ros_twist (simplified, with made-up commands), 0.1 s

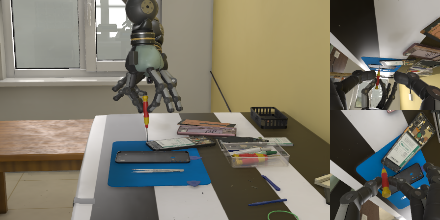R 327 94 798, 4 -16 -99, 87 -48 11, 5, tips 0 -12 144, 23 78 145, 0 11 145, -23 78 145. L 348 270 788, 0 -71 -71, 100 0 0, 29, tips 0 24 129, 23 -102 129, 0 -23 131, -23 -103 129. Base. Camera 321 -1054 1051, 4 97 -22, 100 -4 0

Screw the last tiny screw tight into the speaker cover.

right_twist: {linear: {x: -0.002, y: 0.005, z: -0.001}, angular: {x: 0.02, y: -0.04, z: -2.15}}
right_gripper: {position: 0.000}
right_thumb: {thumb_x: 0.000, thumb_y: 0.000, thumb_z: 0.000}
right_index: {index_x: 0.000, index_y: 0.000, index_z: 0.000}
right_middle: {middle_x: 0.000, middle_y: 0.000, middle_z: 0.000}
right_ring: {ring_x: 0.000, ring_y: 0.000, ring_z: 0.000}
left_twist: {linear: {x: 0.000, y: 0.000, z: 0.000}, angular: {x: 0.00, y: 0.00, z: 0.00}}
left_gripper: {position: 0.029}
left_thumb: {thumb_x: 0.000, thumb_y: 0.000, thumb_z: 0.000}
left_index: {index_x: 0.000, index_y: 0.000, index_z: 0.000}
left_middle: {middle_x: 0.000, middle_y: 0.000, middle_z: 0.000}
left_ring: {ring_x: 0.000, ring_y: 0.000, ring_z: 0.000}
cmd_vel: {linear: {x: 0.000, y: 0.000}, angular: {z: 0.00}}
